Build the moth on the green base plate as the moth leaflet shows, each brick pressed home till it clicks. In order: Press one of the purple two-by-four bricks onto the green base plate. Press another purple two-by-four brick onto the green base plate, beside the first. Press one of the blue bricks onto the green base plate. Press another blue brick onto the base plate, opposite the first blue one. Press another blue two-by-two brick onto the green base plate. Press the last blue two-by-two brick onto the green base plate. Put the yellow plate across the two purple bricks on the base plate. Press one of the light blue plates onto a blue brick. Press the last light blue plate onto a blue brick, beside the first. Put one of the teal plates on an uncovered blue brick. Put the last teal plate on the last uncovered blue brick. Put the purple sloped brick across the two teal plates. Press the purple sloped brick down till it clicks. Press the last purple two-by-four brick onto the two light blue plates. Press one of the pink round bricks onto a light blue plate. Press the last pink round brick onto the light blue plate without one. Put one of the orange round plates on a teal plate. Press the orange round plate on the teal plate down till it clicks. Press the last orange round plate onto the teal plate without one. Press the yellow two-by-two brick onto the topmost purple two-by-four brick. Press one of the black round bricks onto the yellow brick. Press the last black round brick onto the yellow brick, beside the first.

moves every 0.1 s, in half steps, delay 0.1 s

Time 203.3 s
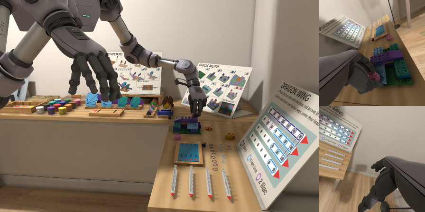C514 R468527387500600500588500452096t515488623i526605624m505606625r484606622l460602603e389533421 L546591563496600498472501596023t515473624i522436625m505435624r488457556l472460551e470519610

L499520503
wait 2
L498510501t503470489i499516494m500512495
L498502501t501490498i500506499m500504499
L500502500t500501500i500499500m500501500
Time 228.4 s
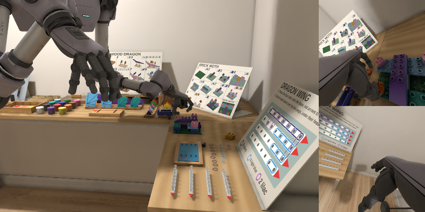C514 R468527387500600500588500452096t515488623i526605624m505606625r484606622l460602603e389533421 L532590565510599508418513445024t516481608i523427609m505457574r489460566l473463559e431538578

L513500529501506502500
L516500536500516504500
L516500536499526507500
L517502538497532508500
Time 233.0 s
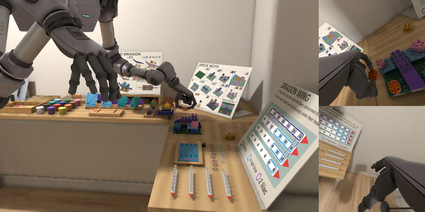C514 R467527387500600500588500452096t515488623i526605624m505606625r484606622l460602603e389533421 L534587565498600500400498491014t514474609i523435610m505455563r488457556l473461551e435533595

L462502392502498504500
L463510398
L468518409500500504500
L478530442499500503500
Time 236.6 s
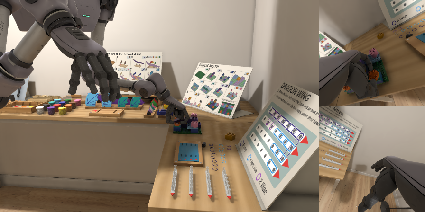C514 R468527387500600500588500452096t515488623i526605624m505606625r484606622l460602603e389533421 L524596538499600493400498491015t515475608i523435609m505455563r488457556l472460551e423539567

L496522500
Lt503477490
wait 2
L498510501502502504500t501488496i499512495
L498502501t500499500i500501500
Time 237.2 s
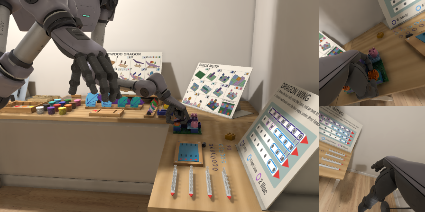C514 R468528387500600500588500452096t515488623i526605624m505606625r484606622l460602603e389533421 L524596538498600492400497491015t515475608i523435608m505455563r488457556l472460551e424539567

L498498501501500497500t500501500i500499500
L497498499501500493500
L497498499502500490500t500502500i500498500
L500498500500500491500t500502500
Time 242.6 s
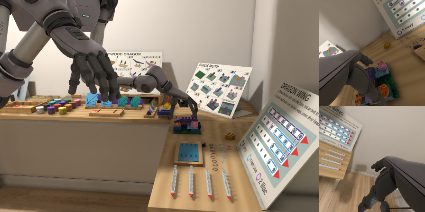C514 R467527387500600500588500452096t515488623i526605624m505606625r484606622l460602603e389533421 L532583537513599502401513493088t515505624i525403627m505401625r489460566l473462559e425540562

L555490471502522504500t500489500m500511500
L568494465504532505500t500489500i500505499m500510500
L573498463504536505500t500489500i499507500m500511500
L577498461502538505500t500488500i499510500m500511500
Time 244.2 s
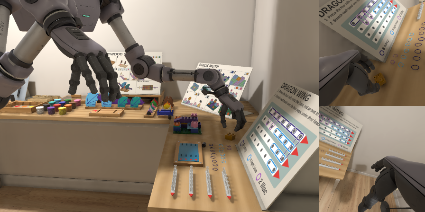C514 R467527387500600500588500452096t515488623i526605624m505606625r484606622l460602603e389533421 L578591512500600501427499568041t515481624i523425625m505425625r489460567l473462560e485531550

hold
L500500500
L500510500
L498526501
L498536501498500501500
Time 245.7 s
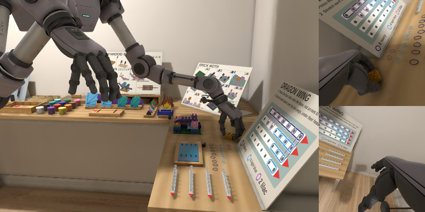C514 R468527387500600500588500452096t515488623i526605624m505606625r484606622l460602603e389533421 L578599513500600500427500568036t515479624i523427625m505428625r489460567l473462560e486530549

Lt500497500i500505500m500504500
Lt500497500i500505500m500504500
Lt500501500i500501500m500504500
Lt501493499i500503499m500503499r500500499l500500499
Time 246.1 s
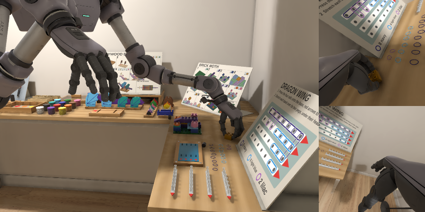C514 R468527387500600500588500452096t515488623i526605624m505606625r484606622l460602603e389533421 L578599513500600500427500568029t515476624i522432626m505432625r489460567l473462560e486530549

Lt502477494i499510497m500509497r500500497l500500498
Lt504463486i499517494m500515493l500500497
Lt504461483i498519493m500517492r500500497
Lt504461483i498521493m500519492r500500497l500500498
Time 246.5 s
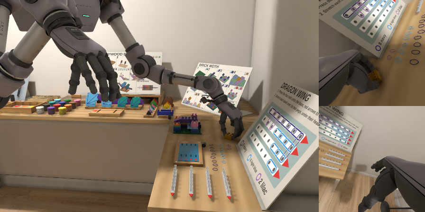C514 R467527387500600500588500452096t515488623i526605624m505606625r484606622l460602603e389533421 L578599513500600500427500568026t515474624i522433625m505433625r489460564l473462557e486530549

Lr500500497l500500498
Lr500500497l500500498
Lt506462483r500500497l500500498
L498490501
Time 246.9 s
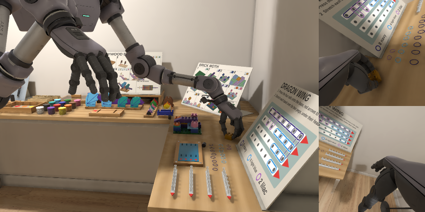C514 R468527387500600500588500452096t515488623i526605624m505606625r484606622l460602603e389533421 L578599513500600500427500568025t514473624i522433625m505433625r489460560l473462555e486530549

L497472503500498500500m500520491r500499497l500499498
L487460515500492500500
L468456532500480500500
L448462550501470502500r500499499l500499498
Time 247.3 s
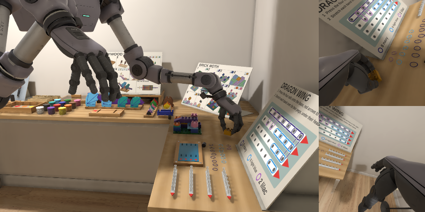C514 R468527387500600500588500452096t515488623i526605624m505606625r484606622l460602603e389533421 L577593515501600500424500565025t514473624i522433625m505433625r488459557l473461553e484532551

L437468559501466502500
L435472565500466500500
L434476567500466500500r500499499l500499499
L428476570501464502500
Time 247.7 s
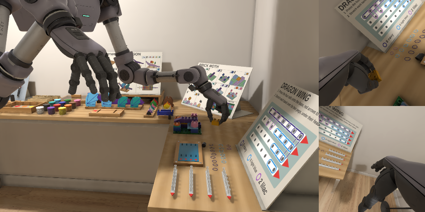C514 R468527387500600500588500452096t515488623i526605624m505606625r484606622l460602603e389533421 L562586529500600501410500543025t514473624i522433625m505433625r488458556l472460551e464539565

L430478569501462502500
L433482565500464500500
L439488560500468500500
L452500548501476502500
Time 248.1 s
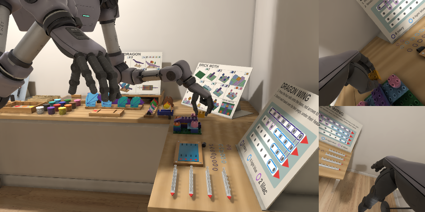C514 R467527387500600500588500452096t515488623i526605624m505606625r484606622l460602603e389533421 L548582542500600500402500519025t514473624i522433625m505433625r488457556l472460551e449539577

L472516530501486502500
L489520514500494500500
L495512504
hold
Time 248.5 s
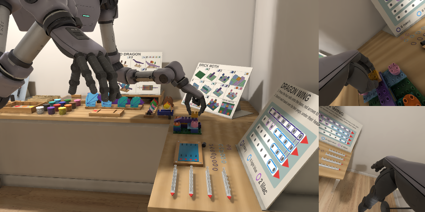C514 R467527387500600500588500452096t515488623i526605624m505606625r484606622l460602603e389533421 L545584546500600501401500512025t514473624i522433625m505433625r488457556l472460551e445539580

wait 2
L500502500500498500500
hold
L500504500499498498500
L502504499499500498500
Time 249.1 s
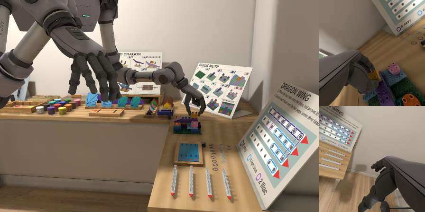C514 R467527387500600500588500452096t515488623i526605624m505606625r484606622l460602603e389533421 L544585546500600500401500512025t514473624i522433625m505433625r488457556l472460551e445539580

L500506500
L500504500
hold
hold
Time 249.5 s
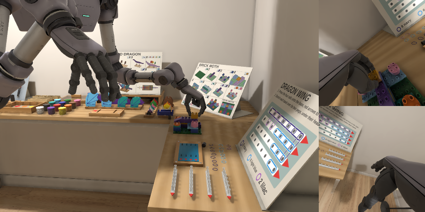C514 R468527387500600500588500452096t515488623i526605624m505606625r484606622l460602603e389533421 L545585546501600500401501512025t514473624i522433625m505433625r488457556l472460551e445539580

L498508501
L498512501
L496514502
L496518502
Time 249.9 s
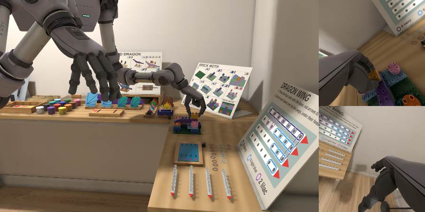C514 R468527387500600500588500452096t515488623i526605624m505606625r484606622l460602603e389533421 L545586546501600500401501512025t514473624i522433625m505433625r488457556l472460551e444539580

L496518502
L494518501
L494520501t507462483m500519492
Lt505462483
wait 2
L496510502t502479494i499511497m500510497
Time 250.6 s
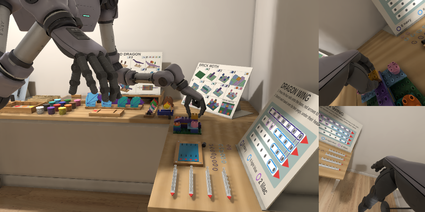C514 R468528387500600500588500452096t515488623i526605624m505606625r484606622l460602603e389533421 L545587546501600500401501512025t514474624i522434625m505433625r488457556l472460551e444539580

L498502501t501500500i500501500m500501500
L500502500t500501500i500499500m500499500
L498502501
L498502501t500500499i500499500m500499500
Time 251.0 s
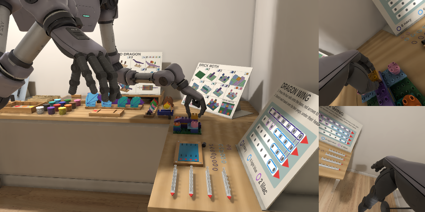C514 R468527387500600500588500452096t515488623i526605624m505606625r484606622l460602603e389533421 L545586546501600500401501512029t514476624i522432625m505432625r488457556l472460551e445539580

Li500499500
Lt500504500i500496500m500496500
Lt500508501i501492500m500491500r500502505l500501504
Lt500506501i501493500r500503506l501503505
Lt501503500i500497500m500496500r500502508l501502506
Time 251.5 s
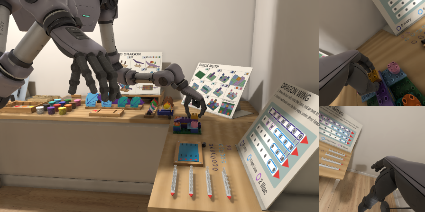C514 R467527387500600500588500452096t515488623i526605624m505606625r484606622l460602603e389533421 L545587546500600500401500512040t514481624i523426625m505425625r488459558l472460553e444539580

L500498500t501499500m500501500r500501506l500501505
L500486500r500500504
L500472500t500499500i500501500l500500502
L500458500r500500501
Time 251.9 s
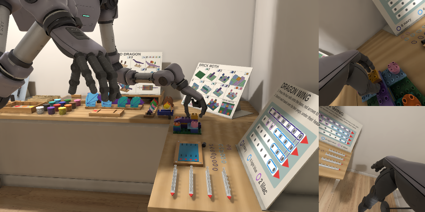C514 R467527387500600500588500452096t515488623i526605624m505606625r484606622l460602603e389533421 L545585546501600500401501512042t515481624i523425625m505425625r489460565l473462558e445539580

L500454500
L500470500l500500501
hold
L500500500
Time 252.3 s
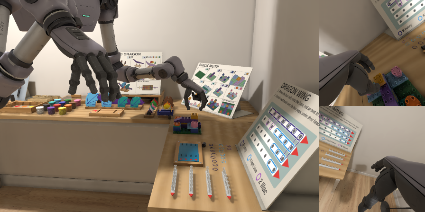C514 R468527387500600500588500452096t515488623i526605624m505606625r484606622l460602603e389533421 L545578546501600500401501512041t515481624i523425625m505425625r489460566l473462559e446538582

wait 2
Lt500503501i501496501m500505498
Lt499513502i501486502m500519487
Lt500523501i502476501m500527471
Lt500526498i502476498m500526456
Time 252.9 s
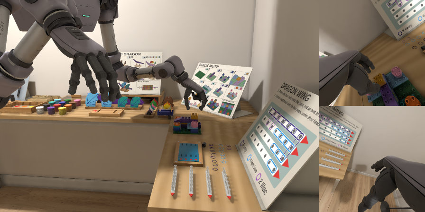C514 R467527387500600500588500452096t515488623i526605624m505606625r484606622l460602603e389533421 L545578546501600500401501512047t515489626i524416627m505437618r489460566l473462560e446538582

Lt501519497i502484497m500514467
Lm500505482
Lm500501494
Lm500500495
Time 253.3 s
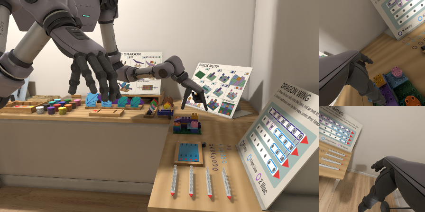C514 R468527387500600500588500452096t515488623i526605624m505606625r484606622l460602603e389533421 L545578546501600500401501512070t515511623i526396625m505457579r489460566l473462560e446538582

Lm500499496 B499501500
B491502500
B476505500
B460508500
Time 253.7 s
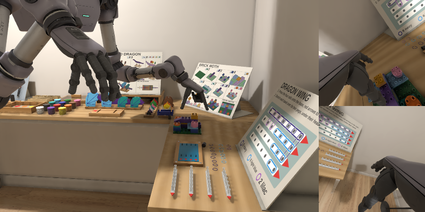C514 R467527388500600500588499452096t515488623i526605624m505606625r484606622l460602603e386533423 L544577547501600500401501512071t515512623i526396625m505456575r489460566l473462560e443538584

B451510500
B451510500
B460509500
B475506500
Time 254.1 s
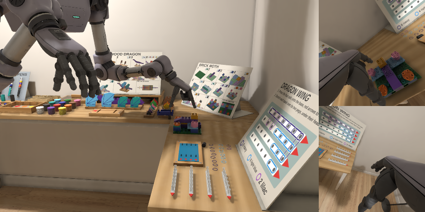C514 R451527401500600500588500452096t515488623i526605624m505606625r484606622l460602603e371533436 L528578560500600500401500512071t515512623i526396625m505456575r489460566l473462560e428538597

hold
hold
hold
hold
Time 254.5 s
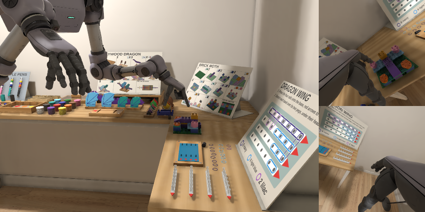C514 R448527404500600500588499452096t515488623i526605624m505606625r484606622l460602603e370533438 L525577563501600500401501512071t515512623i526396625m505456575r489460566l473462560e426538599

hold
hold
L498502505t500499500i500501500
L496504511t500496501i500505501
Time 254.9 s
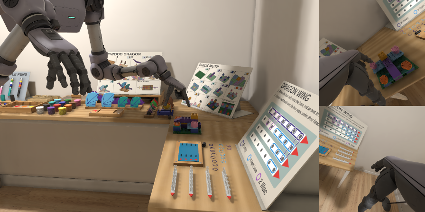C514 R448527404500600500588500452096t515488623i526605624m505606625r484606622l460602603e370533437 L525578563501600500401501512071t515512623i526396625m505456575r489460566l473462560e426538599

L494504516t499493501i499508501
L494506516t499490501i499508500
L494506516500498500500t500489500i500505498
L492506517500494500500t500489500
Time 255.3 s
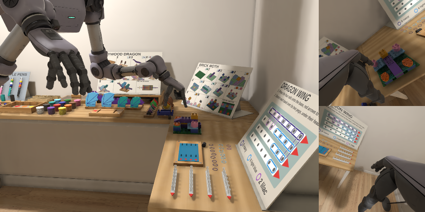C514 R448527404500600500588500452096t515488623i526605624m505606625r484606622l460602603e370533437 L524579566501600500401501511056t515503624i525408628m505456575r489460566l473462560e425537603

L491508519500490500500t500489500i500503499
L492508521500488500500t500489500i500506500
L493508523500488500500t500488500i499509500
L491508524500488500500t500489500i499511500
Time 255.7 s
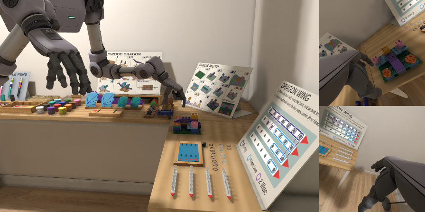C514 R448527404500600500588500452096t515488623i526605624m505606625r484606622l460602603e370533437 L522580570501600500400501504040t515490624i524413626m505456575r489460566l473462560e423536606

L489510525501486502500t500491500i499511500
L489512525501486502500t500492500i499511500
L489512525500486500500t500493500i499511500
L488512527500486500500t500493500i500505500
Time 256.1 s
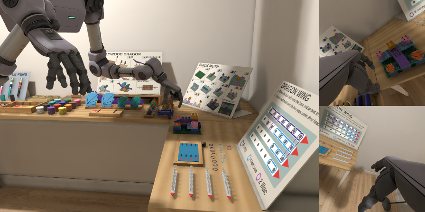C514 R448527404500600500588500452096t515488623i526605624m505606625r484606622l460602603e370533437 L520582575500600500400500495022t515479624i523427626m505456575r489460566l473462560e421534609

L490510526500486500500t500498500i500505500
L491512524500486500500i500502500
L491512524500486500500t500493498i499510498m500500499r500500499l500500499
L490512522501488502500t500499500i500501500m500500499r500500501l500501500
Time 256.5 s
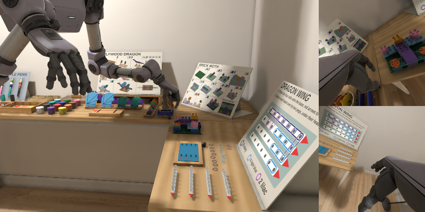C514 R448527404500600500588500452096t515488623i526605624m505606625r484606622l460602603e370533437 L518585580500600500401500485016t515475624i522433626m505456574r489460566l473462560e420533612

L490512522501488502500t500496499i499504499r500499500
L493512519500490500500t501489498i499510497m500500498r500499498l500500498
L494512516500490500500t500501500i500499500m500500501r500499500l500499500
L496512511502492499500t500503501r500501501
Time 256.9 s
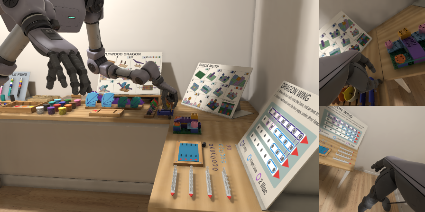C514 R448527404500600500588500452096t515488623i526605624m505606625r484606622l460602603e370533437 L517587585499600500403499477003t515467623i521442623m505456573r489459565l473463559e419532614

L496514506501494502500l500500501
L497516503i500497501
L499514503500498500500
L501510502
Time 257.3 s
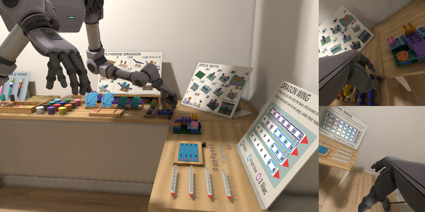C514 R448527404500600500588500452096t515488623i526605624m505606625r484606622l460602603e370533438 L516590586498600500404498473012t515472624i522435625m505456575r489460566l473462559e418533613

L500506500
hold
hold
hold
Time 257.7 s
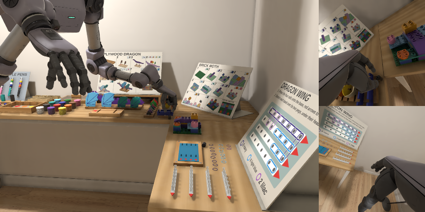C514 R448527404500600500588500452096t515488623i526605624m505606625r484606622l460602603e370533438 L516591586499600500404499473012t515472624i522435626m505456575r489460566l473462559e418533612

L503516501
L505532502499502498500
L503540503
L501536502
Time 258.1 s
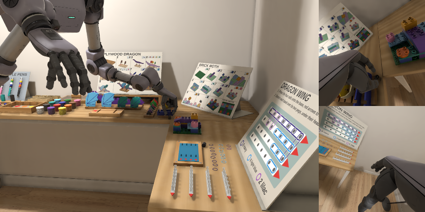C514 R448527404500600500588500452096t515488623i526605624m505606625r484606622l460602603e370533438 L517596587499600500403499474012t515472624i522435626m505456575r489460566l473462559e418534611

L500522500
hold
hold
hold
Lt500496500i500503500
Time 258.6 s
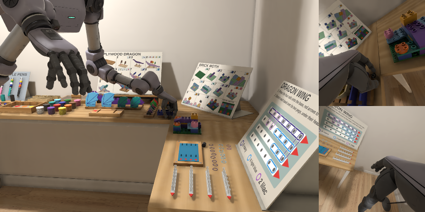C514 R448527404500600500588500452096t515488623i526605624m505606625r484606622l460602603e370533438 L517599587500600500403500474012t515472624i522435626m505456575r489460566l473462559e418534609

Lt500494500i500505500
hold
Lt500495500i500505500
Lt500496500i500505500
Lt500497499i500504499
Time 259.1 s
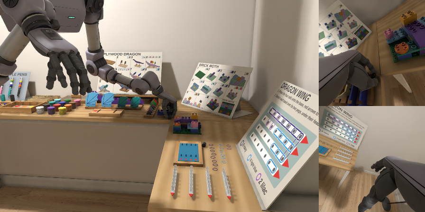C514 R448527404500600500588500452096t515488623i526605624m505606625r484606622l460602603e370533438 L517599587500600500403500474004t515467625i522439626m505456575r489460566l473462559e418534609

Lt501489496i499511495m500500497r500499498l500500498
Lt502481492i498519491r500500497
Lt503478491i498521490m500500497l500500497
Lm500500497r500500497
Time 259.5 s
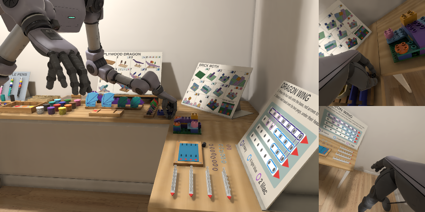C514 R448527404500600500588500452096t515488623i526605624m505606625r484606622l460602603e370533438 L517599587500600500403500474001t513465624i521442625m505456572r489460564l473462558e418534609

Lm500500497r500500497l500500498
Lt506480493m500500497l500500498
Lt507480493m500500497r500500497l500500498
L500490500
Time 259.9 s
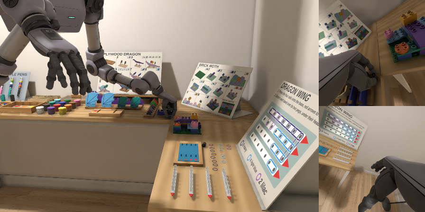C514 R448527404500600500588500452096t515488623i526605624m505606625r484606622l460602603e370533438 L517599587500600500403500474000t512464623i521442625m505456569r489460561l473462555e418534609

L501474497500504500500m500500497r500499497l500499498
L508462490500512500500
L517462479499524498500t507480492m500500497r500499498l500499498
L524466470499534498500
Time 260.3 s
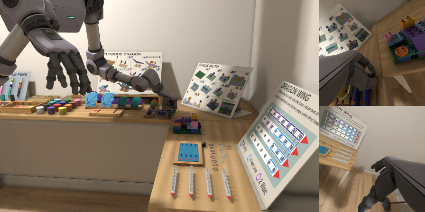C514 R448527404500600500588500452096t515488623i526605624m505606625r484606622l460602603e370533438 L518594585500600500402500479001t512464623i521441625m505456565r488459558l473461553e419533612

L528472465498538501500
L531476462498538501500m500499498r500499499l500499499
L535476460498540501500
L532478459498540501500
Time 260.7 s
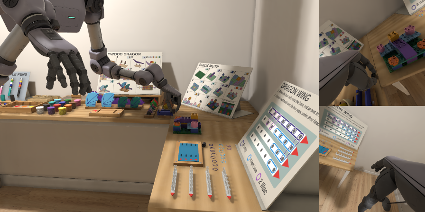C514 R448527404500600500588500452096t515488623i526605624m505606625r484606622l460602603e370533438 L524588578500600499400500506001t513464623i521441625m505456563r488458557l472461552e426533613

L532480459497540499500
L532482459497540499500
L532482459497540499500
L534480458497540499500
